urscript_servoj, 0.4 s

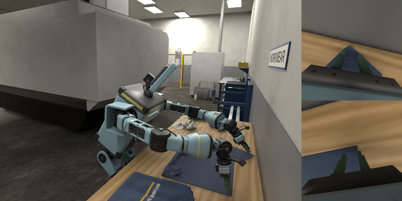R joints 116 29 -92 59 82 -75 31, 700 -256 842, 21 0 -98, 0 -100 0, 34. L joints 110 21 -87 47 62 -49 35, 810 242 843, 64 1 -77, 0 -100 -1, 39. Torso joints 363. Base. Camera 690 -1205 1449, -40 89 -20, 91 41 2
servoj([2.0277, 0.4991, -1.5973, 1.0308, 1.4364, -1.3102, 0.5481]) # right
rq_move(176) # right
servoj([1.9277, 0.3736, -1.5172, 0.8168, 1.0743, -0.8483, 0.6136]) # left
rq_move(165) # left
set_torso([0.363])
set_base([0.000, 0.000, 0.0000])

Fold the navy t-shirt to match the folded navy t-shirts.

servoj([1.9926, 0.4545, -1.5934, 0.9391, 1.4318, -1.2885, 0.5030]) # right
servoj([1.8951, 0.3251, -1.5051, 0.7116, 1.0753, -0.7774, 0.5711]) # left
